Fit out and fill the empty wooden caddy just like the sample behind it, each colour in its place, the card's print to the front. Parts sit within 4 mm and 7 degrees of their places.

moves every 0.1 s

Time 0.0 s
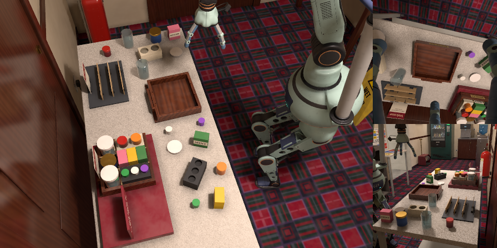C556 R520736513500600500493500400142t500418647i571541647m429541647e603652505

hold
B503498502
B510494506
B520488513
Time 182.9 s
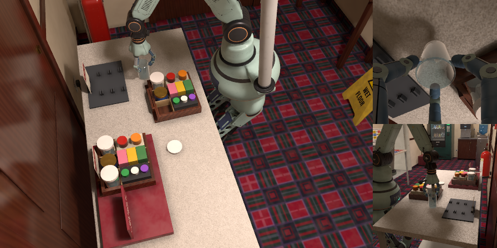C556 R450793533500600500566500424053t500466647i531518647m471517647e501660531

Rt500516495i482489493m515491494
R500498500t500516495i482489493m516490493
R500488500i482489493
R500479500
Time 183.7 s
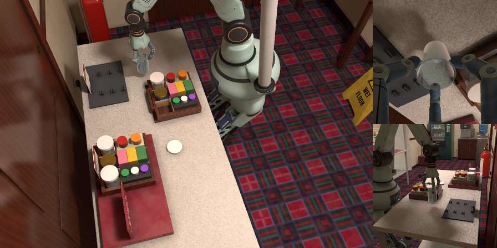C556 R450783533500600500566500424051t500468646i530517646m472517646e508656532

hold
hold
R500489500
R501476499500499500500
R504462491500495500500
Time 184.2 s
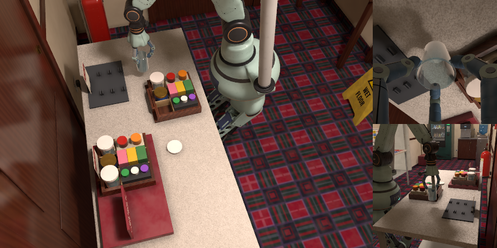C556 R450778532500600500566500425051t500468646i530517646m472517646e512654532

R510456481500491500500
R517464466500488500500
R523479453500487500500
R526491447500486499500
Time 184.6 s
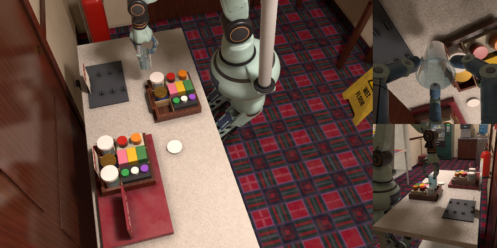C556 R457763519499600501577501437050t500468646i530517646m472517646e526649530

R528498445500486499500
R528502444500486500500
R528503444499486500500
R528503444499486499500
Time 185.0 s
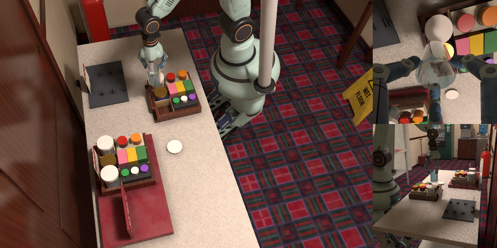C556 R468763495498600502589502454050t500468646i530517646m472517646e529648527

R527506449499487499500
R520516462499491499500
R510524479499495499500
R504522490
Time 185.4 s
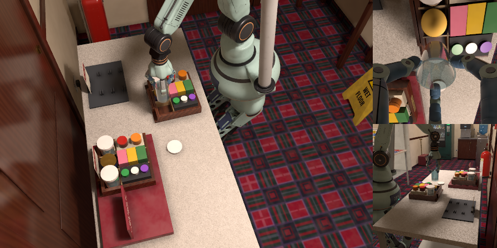C556 R476769478499600502594501467050t500468646i530517646m472517646e525650521

R501514497
R501507500
hold
hold
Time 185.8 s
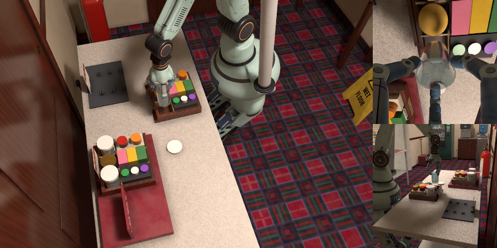C556 R476773477499600501595501468050t500468646i530517646m472517646e523651519

hold
R500510500
R500520499
R500519499m515489494
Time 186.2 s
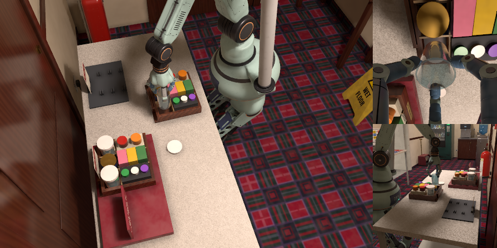C556 R476778477500600501595501468050t500468646i530517646m472517646e521652517

R500514500
R501513501
R501514500
R500515500
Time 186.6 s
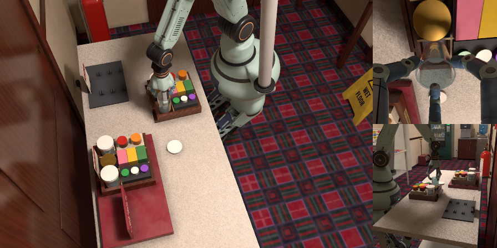C556 R477784477500600501595501468050t500468646i530517646m471517646e517654514

R500515500
R500512500
R500508500
R500505500
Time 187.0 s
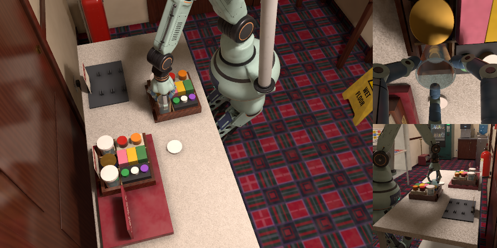C556 R477790477500600501595501468050t500468646i530517646m471517646e514656511

R500504500
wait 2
R500501500t500511497i487492496m511492496
Rt500504499i495497499m504497499
Rt500499500i501501500m499500500
Rt500497500i503502500m497501500
Rt500495500i504502500m496502500
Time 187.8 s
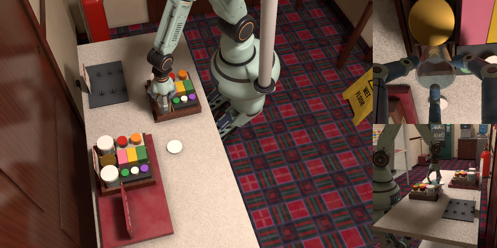C556 R477790477499600501595501468055t500465647i532519647m469518646e513657511

Rt500485500i512506500m488507500
Rt500487500i509505500m490506500
Rt500492500m493504500
Ri502501500
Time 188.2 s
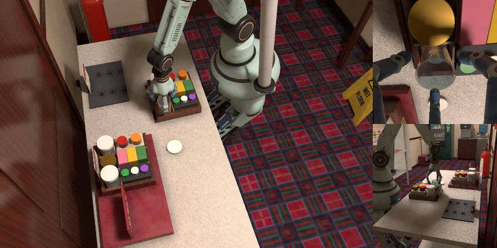C556 R477790477499600501595501468078t500453647i541524647m460523646e513657511

hold
R500499500
R500494500
R501487498
R504484487500499501500
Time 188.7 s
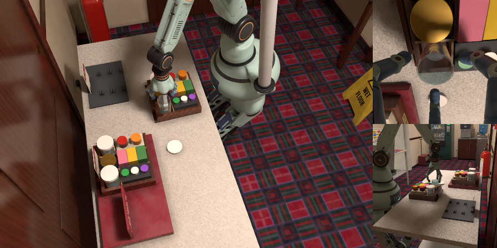C556 R477788477499600501595501468078t500453647i541524647m460523646e515656512

R507486474500498500500
R511499460500495499500
R513512450500491500500
R514518446499490500500
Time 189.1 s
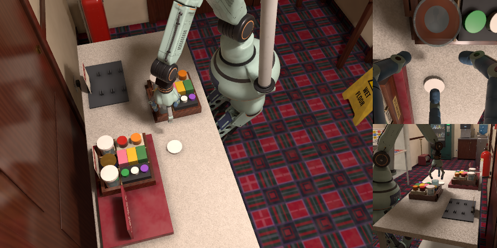C556 R481788458499600501597501477078t500453647i541524647m460523646e515658505

R515519446499490499500
R515519447499490499500
R514519450499491500500
R511520464499493500500
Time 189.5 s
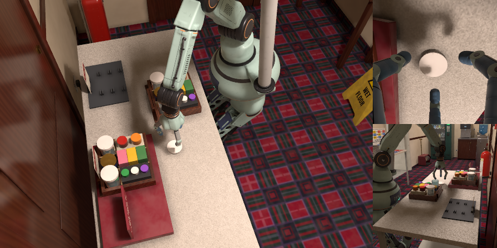C556 R487796436499600501600501491078t500453647i541524647m460523646e513667489

R506522478
R502518490
R500511497
R500505500
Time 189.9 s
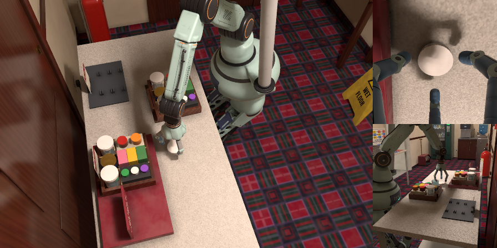C556 R488802432500600500600500493078t500453647i541524647m460523646e511673482

hold
hold
hold
R500506501500499500500
R500511501
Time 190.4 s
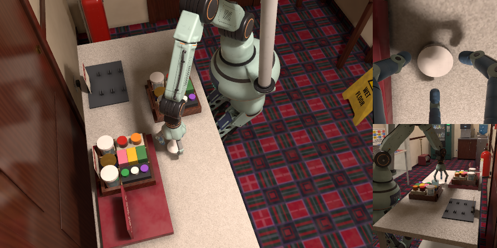C556 R488803432500600500600500493078t500453647i541524647m460523646e511674482

R500514500
R500514500499500500500
R500511501
R500506500
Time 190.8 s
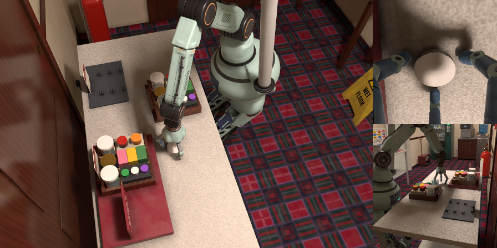C556 R488809432500600500600500493078t500453647i541524647m460523646e509677479

R501503500
hold
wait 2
Rt500512500i489495500m510494500
hold
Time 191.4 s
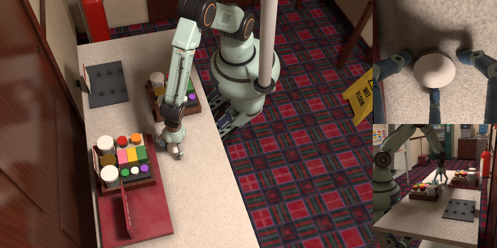C556 R488809433500600500600500493075t500455647i541523646m461523646e509677479

Rt500511500m510494500
Ri496498500m504498500
hold
Rt500505498i493496498m506497498
Rt500509497i489493497m510494497
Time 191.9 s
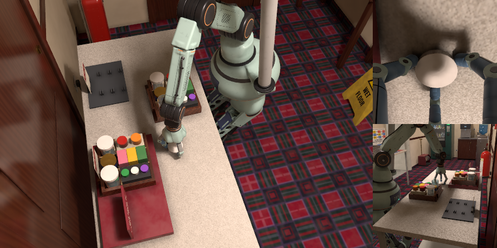C556 R488809433500600500600500493059t500465647i534520646m468519646e509677479

Rt500509497i487493497m511493496
R500495500m511493497
R499484500i489494498
R500477500
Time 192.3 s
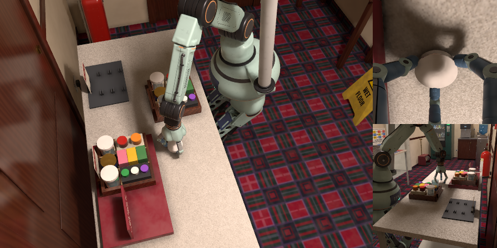C556 R488805432500600499600500493057t500465646i533520646m469518646e510675481

R500477500m511494497
R500484499
hold
R500499500
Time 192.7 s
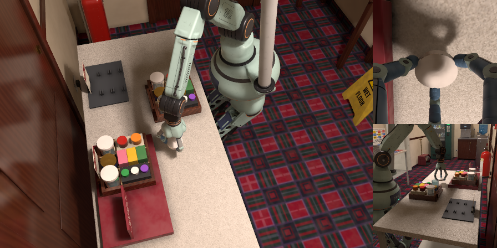C556 R488800432500600499600500493057t500465646i533520646m469518646e512671484

hold
hold
R499489502
R498477506501501500500
R494467521502504500500
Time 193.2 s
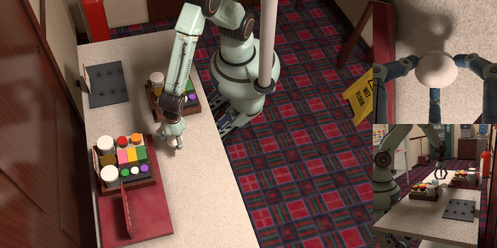C556 R487796433500600500600500493057t500465646i533520646m469518646e513669487

R490464537504508501500
R486471549505510501500
R484481556505510501500
R483487559505510502500
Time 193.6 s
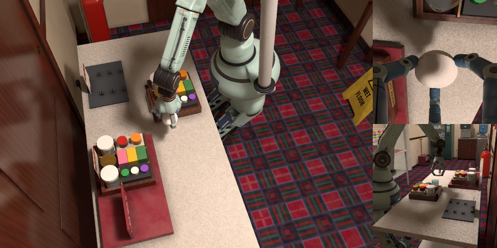C556 R482783453499600505598503480057t500465646i533520646m469518646e516659502

R483490558505510502500
R486496549504508501500
R490503535503505501500
R495508519
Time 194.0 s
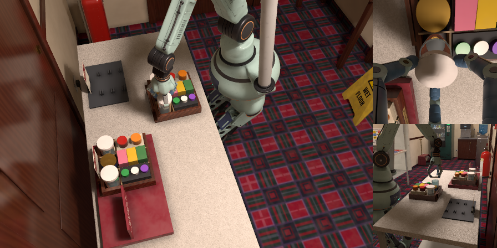C556 R477781475498599510595505469057t500465646i533520646m469518646e518655512

R498509506502501500500
R499506501
hold
hold
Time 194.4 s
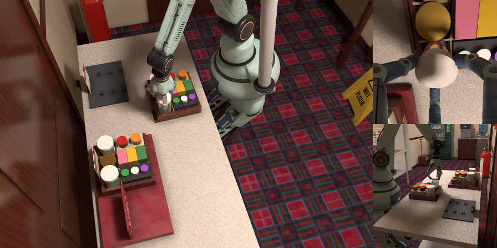C556 R476783476498599512594506468057t500465646i533520646m469518646e516655511

hold
R501504499500500501500
R501507500
R500506502500500501500
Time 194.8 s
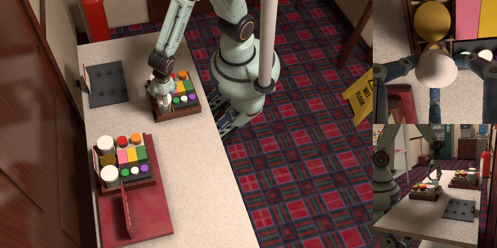C556 R477785476497599512594507468057t500465646i533520646m469518646e516656510

R499503503499500501500
R500503503496500499500
R500504502492500498500
R499505502491500498500
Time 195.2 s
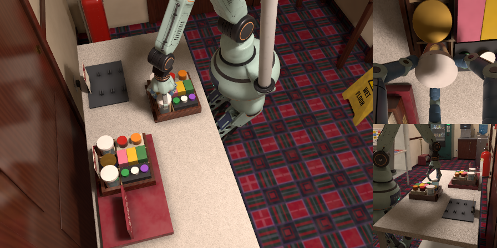C556 R477787477498600504594503467057t500465646i533520646m469518646e515656511

R499505502492500499500
R500504501495500499500
R500503500
hold
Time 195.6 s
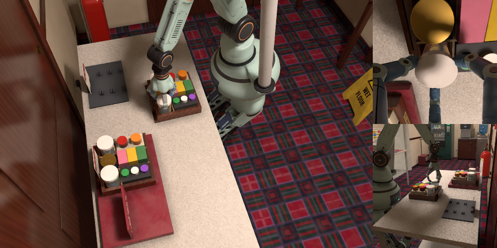C556 R476788477499600498594500467057t500465646i533520646m469518646e515656513

R500501500
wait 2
Rt500506499i492495498m509496498
Rt500502500i497498500m503499500
Rt500499500i501501500m499500500
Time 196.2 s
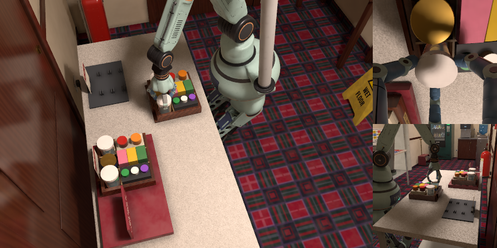C556 R476788477499600498595500467058t500464647i534520646m468519647e515656513

Rt500497500i503502500m497501500
Rt500495500i504503500m496502500
Rt500488500i509505500m491505500
Rt500491500i505503500m493504500
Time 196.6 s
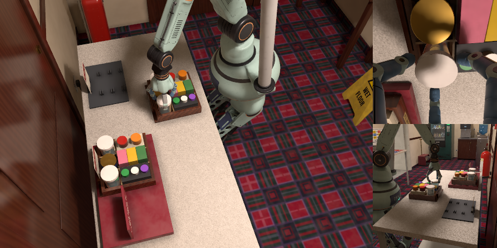C556 R476788477499600498595500467068t500459647i538522646m464520647e515656513

Ri503501500
hold
hold
R500499500
R500492500
